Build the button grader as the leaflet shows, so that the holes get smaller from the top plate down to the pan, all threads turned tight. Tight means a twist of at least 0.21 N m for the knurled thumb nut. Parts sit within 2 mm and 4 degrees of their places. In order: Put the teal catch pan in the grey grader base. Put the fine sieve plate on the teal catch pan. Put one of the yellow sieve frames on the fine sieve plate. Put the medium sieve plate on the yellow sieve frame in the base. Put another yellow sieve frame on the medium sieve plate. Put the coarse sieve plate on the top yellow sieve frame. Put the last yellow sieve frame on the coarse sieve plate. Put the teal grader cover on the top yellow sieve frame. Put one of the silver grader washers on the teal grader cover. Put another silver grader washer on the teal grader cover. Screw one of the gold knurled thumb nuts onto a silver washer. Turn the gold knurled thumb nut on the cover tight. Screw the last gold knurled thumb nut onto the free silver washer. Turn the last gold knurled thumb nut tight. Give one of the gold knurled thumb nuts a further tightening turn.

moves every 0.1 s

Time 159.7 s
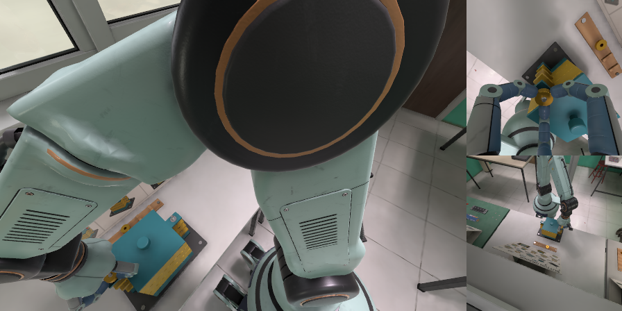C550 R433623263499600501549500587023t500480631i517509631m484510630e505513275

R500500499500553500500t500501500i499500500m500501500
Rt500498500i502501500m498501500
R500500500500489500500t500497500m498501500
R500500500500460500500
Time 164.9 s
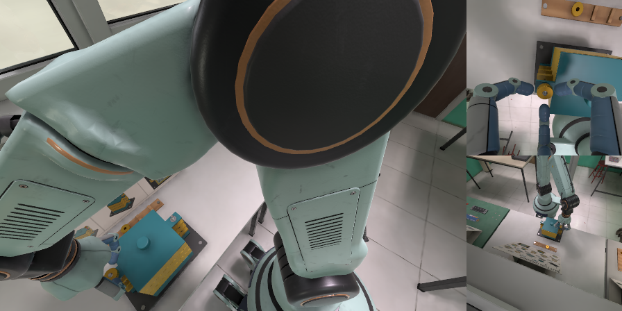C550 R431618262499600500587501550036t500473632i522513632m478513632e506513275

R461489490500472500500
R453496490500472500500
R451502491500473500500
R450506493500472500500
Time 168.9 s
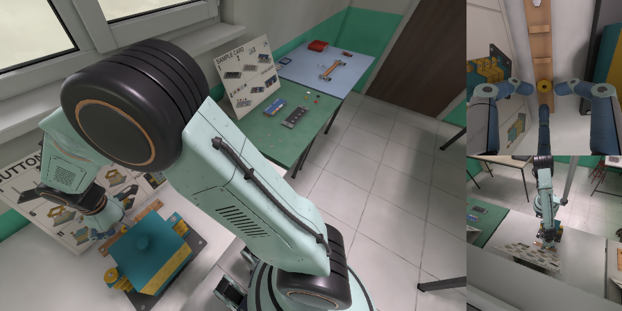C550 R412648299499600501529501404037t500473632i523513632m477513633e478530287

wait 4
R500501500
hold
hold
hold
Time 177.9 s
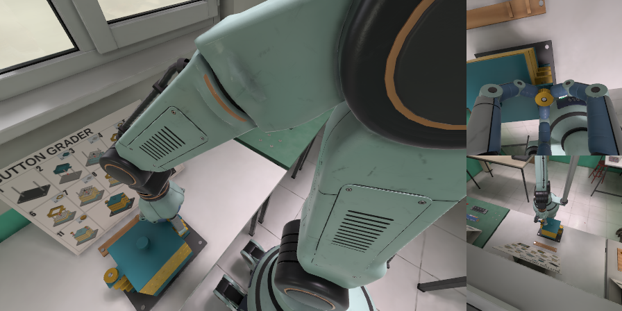C550 R459622295499600500599501514024t500480632i518509632m483510632e526508276

R500501500500468500500i502502500
R500500499501450500500t500498500m498501500
R500500500501446500500
R500500500500446500500i501501500
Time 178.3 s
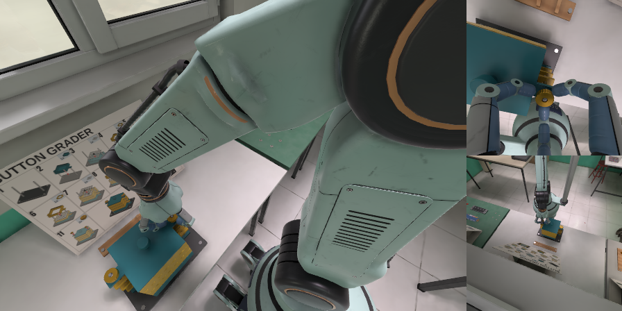C550 R459622295499600501572500570030t500477632i519511632m480511632e526508276

R500500500500447500500t500499500i501501500m499501500
R500500500500447500500t500499501
R500500500500446500500i501501501
R500500500500446500500
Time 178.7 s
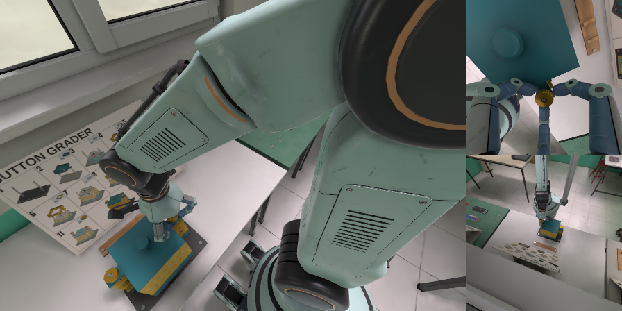C550 R459622295499600501498499600032t500476632i520512632m479512632e526508276

R500500500500446500500
R500500500500447500500m500500501
R500500500500447500500
R500500500500446499500
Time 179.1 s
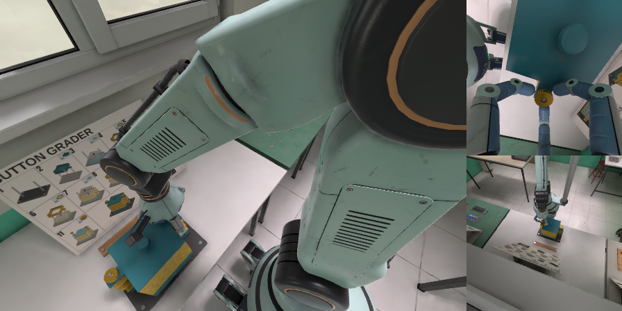C550 R459622295499600501426499567032t500476633i521512633m479512633e526508276

R500500500500446499500
R500500500500447500500
R500500500500447500500
R500500500500447500500
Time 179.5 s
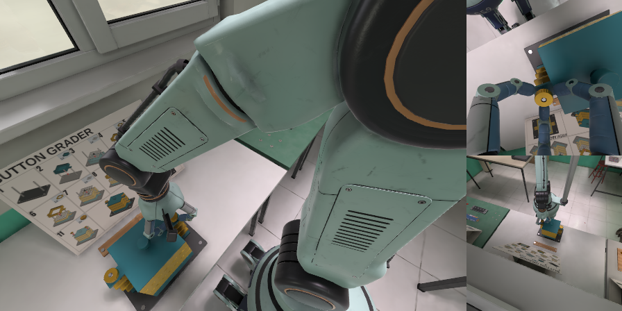C550 R459622295500600501400500492032t500476633i521512633m479512633e526508276

R500500500500446500500
R500500500500446500500
R500500500500447500500
R500500500500447500500
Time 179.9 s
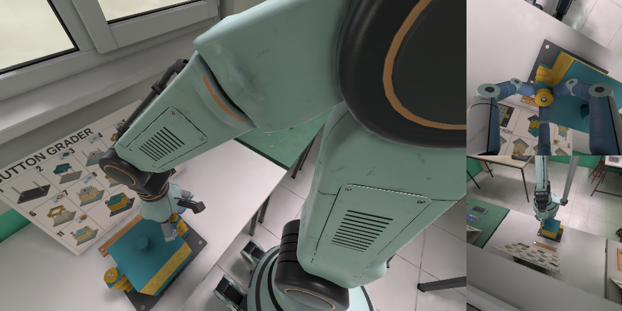C550 R459622295500600500438500421032t500476633i521512633m479512633e526508276

R500500500500446500500
R500500500500446500500
R500500500500446501500
R500500500500447501500
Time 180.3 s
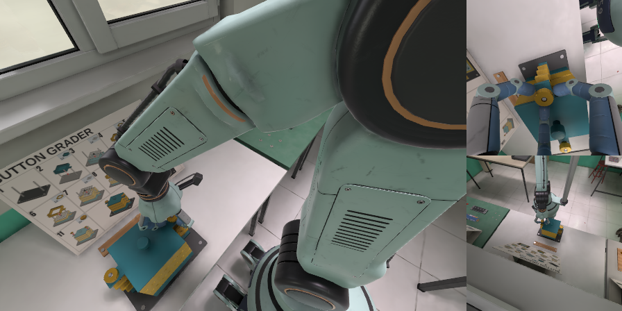C550 R459622295499600500516500401032t500476633i521512633m479512633e526508276

R500500500501447500500t500505500i496498500m504498500
R500500500501446500500t500505498i493496496m507496496
R500500500500451500500t500504500i497498500m504498500
R500500500500470500500t500504497i493495495m507496495
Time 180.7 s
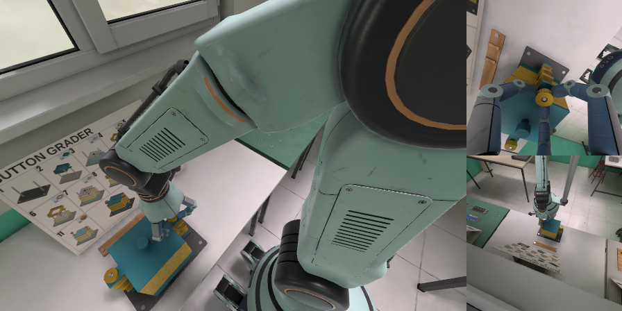C550 R459622295499600501581501442025t500479632i517511632m483510632e526508276

R500500500500489500500t500508495i488492492m511494493
Ri489493492
Rt500504498i493495496m506497497
R499499500500504500500t500502499i495496497m505498498
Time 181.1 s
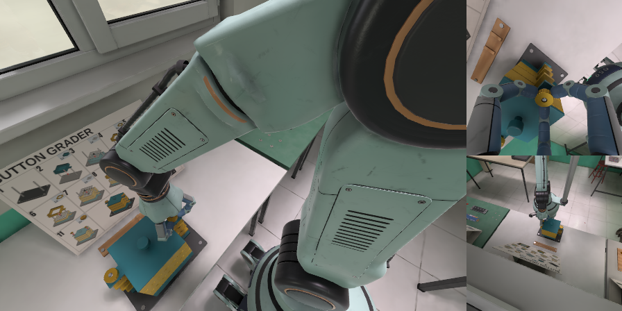C550 R459622295499600501587501450022t500481631i516510631m484509631e526508276

R499499500500523500500i496496497m504498498
R500499500500543500500
R500500501500552500500i495497497
R500500501500554500500
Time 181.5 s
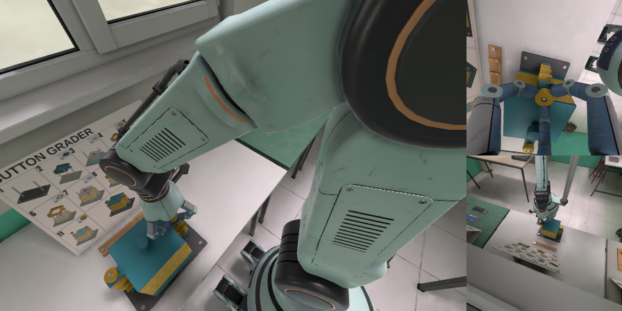C550 R459622295499600501548501412023t500480632i518509632m484510632e526508276

R500500500500554500500
R500500500500554500500i494498497m503497498
R500500500499553500500t500502499
R500500500499554500500
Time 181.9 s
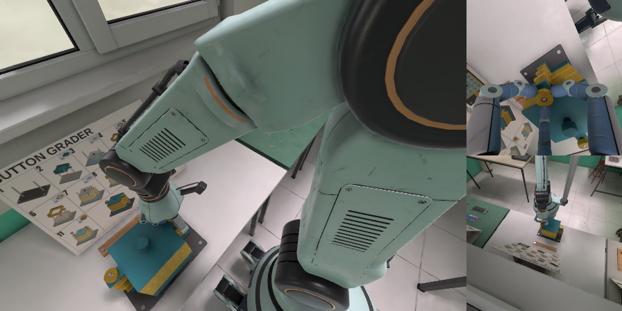C550 R459622295499600501469500405023t500480632i517509632m484510632e526508276

R500500500500554500500i495498497
R500500500500553500500m503497498
R500500500500553500500
R500500500500553500500
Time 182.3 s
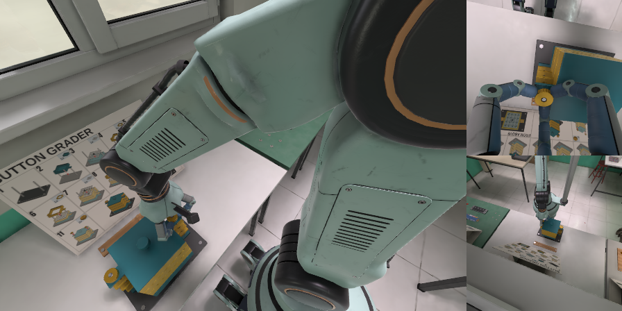C550 R459622295499600501409500458023t500480632i517509632m484509632e526508276

R500500500499553500500
R500500500499554500500
R500500500500553500500
R500500499500553500500
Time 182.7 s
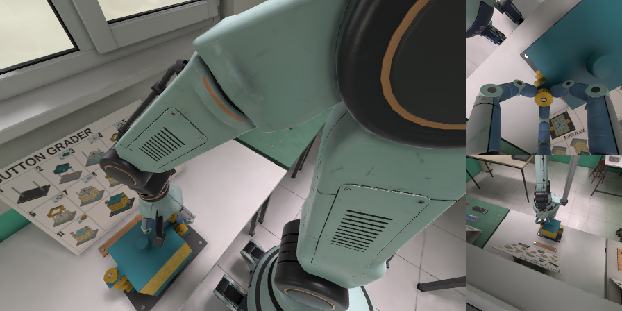C550 R459622295499600501407499537023t500480632i517509632m484509632e526508276

R500499499500554500500
R500499500500554500500t500503498m504497497
R500500500500554500500
R500500499500553500500
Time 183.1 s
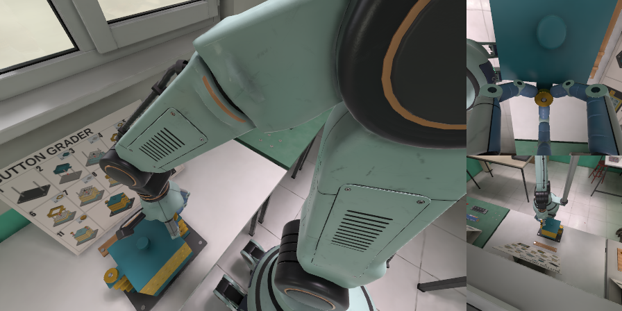C550 R459623295500600501465499594023t500480631i517509632m483510632e526508276

R500499499500553500500i495498497m504496497
R500499500500553500500i494498497m505496497
R499500500500553500500i494497497
R499500499500554500500
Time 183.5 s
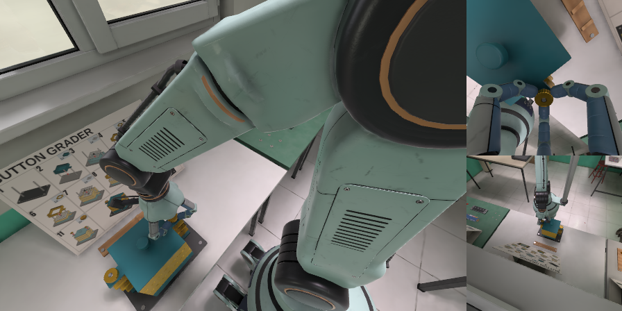C550 R459623295500600500544500590023t500480631i516510631m483510632e526508276

R500499500500554500500i495497497
R500499500500554500500t500502499i496498498m504497498
R499500499501553500500t500501499i498499499m501499499
R499500500501546500500t500499500i501501500m499500500
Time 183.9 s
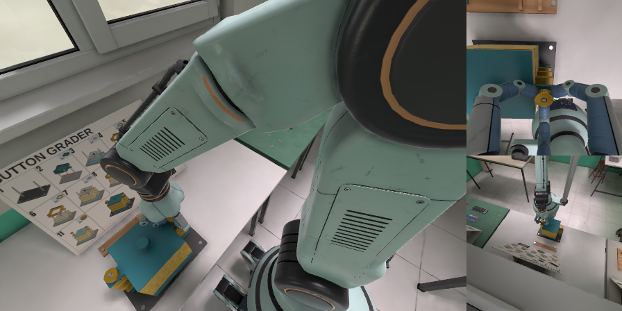C550 R459623295499600501596500529023t500480631i517510632m483510632e526508276

R499499500500508500500t500497500i502502500m497501500
R500500500500468500500t500497500
R500500500500449500500
R500500500500447500500
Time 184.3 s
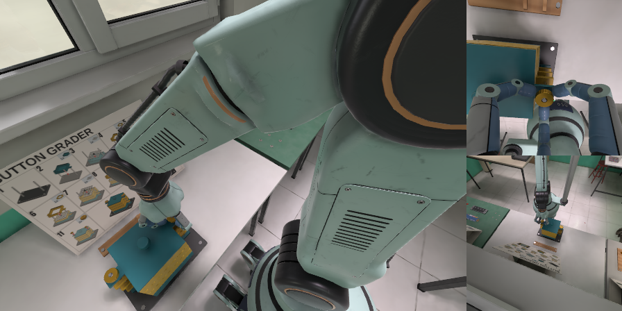C550 R459622295499600501584500554029t500477631i519512632m480511632e526508276

R500500500500447500500i502500500m499501500
R500500500500447500500t500499501
R500500500500446500500
R500500500500447500500
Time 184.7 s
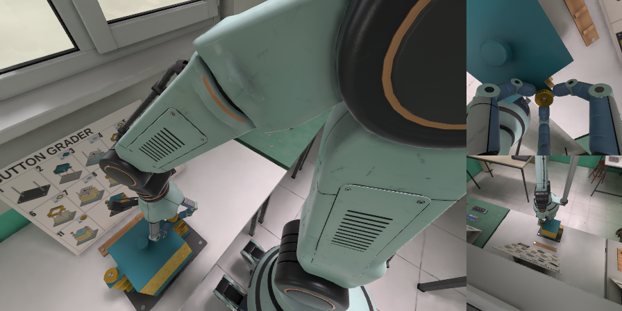C550 R459622295499600501518499598031t500476632i520512632m480512632e526508276

R500500500500447500500m499500501
R500500500500447500500
R500500500500447500500
R500500500500447500500
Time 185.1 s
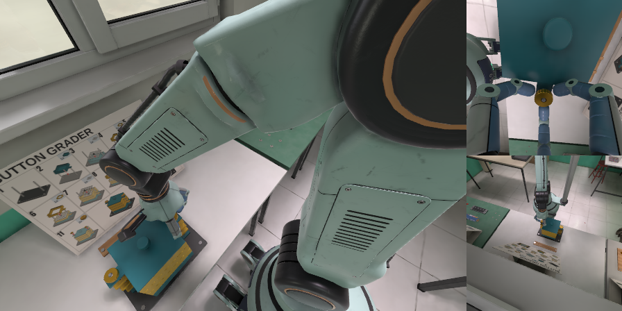C550 R459622295499600501440499580032t500476632i521512632m479512633e526508276

R500500500500447500500
R500500500500447500500
R500500500500446500500
R500500500500446500500
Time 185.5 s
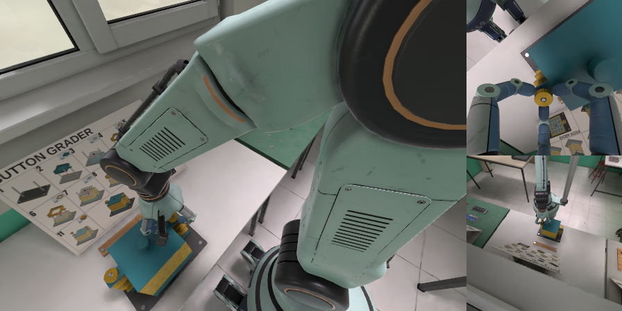C550 R459622295499600500401499511032t500476632i521512632m479512633e526508276

R500500500501447500500
R500500500501446500500
R500500500500447500500
R500500500500447500500
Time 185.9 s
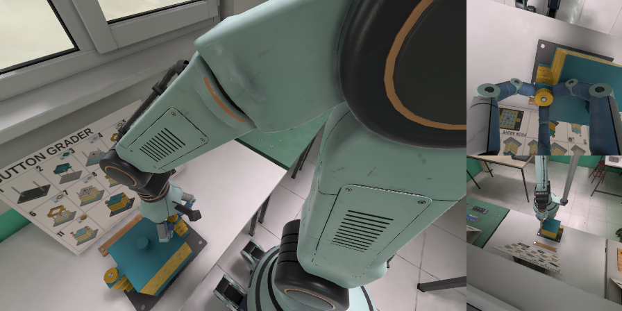C550 R459622295499600501424500436032t500476632i521512632m479512633e526508276

R500500500500446500500
R500500500500447500500
R500500500501447500500
R500500500501447500500
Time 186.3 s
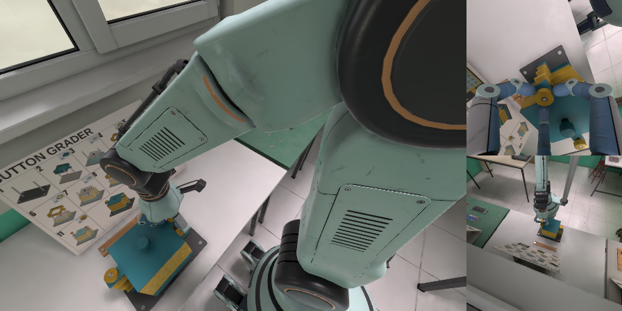C550 R459622295499600501495501400032t500476632i521512632m479512633e526508276

R500500500500446500500
R500500500500447500500t500505501i496498501m505498500
R500500500500447500500t500505498i494497497m507497496
R500500500500450500500t500504500i497498500m504498500
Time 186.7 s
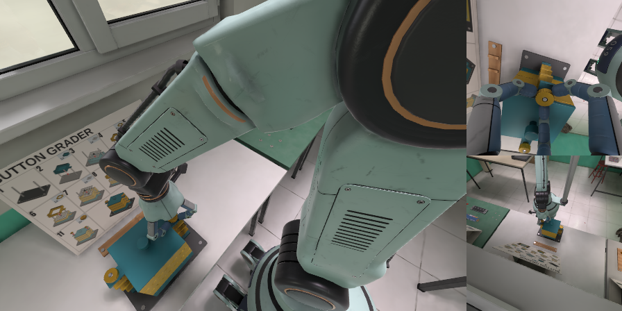C550 R459622295499600500570501428026t500479632i518511632m482510632e526508276

R500500500500469500500t500504497i493496495m507496495
Rt500508495i488492492m511494493
Rt500507496i489493493
R500500500500500500500t500504498i493495496m506497497
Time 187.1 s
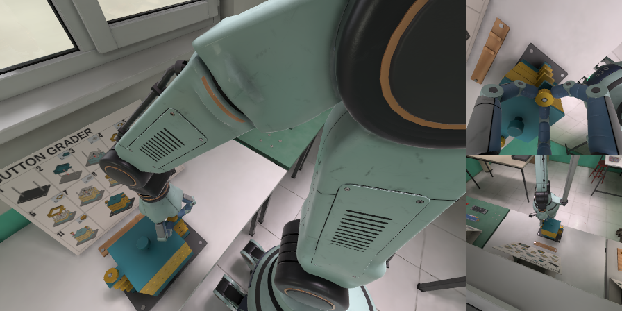C550 R459623295500600500586501450022t500481631i516510631m484509631e526508276

Rt500503498i495496496m505497497
R500499500500504500500t500502499i496496497m504498498
R500499500500523500500t500502499i496497498
R500500500500543500500t500502499i496497498m503499498
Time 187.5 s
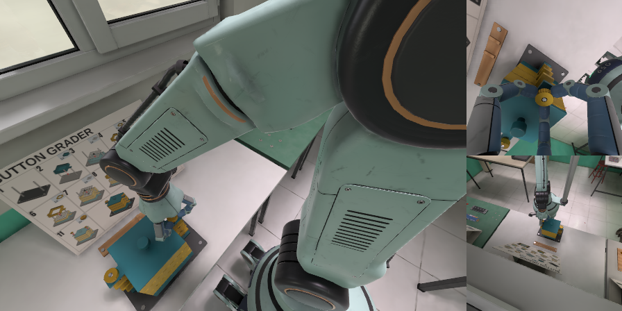C550 R459623295499600500578501438023t500480632i517510632m484510631e526508276

R500500501500552500500
R500500501500553500500m503498498
R500500500500553500500i494497497m504497498
R500500500500554500500t500503498m504496497
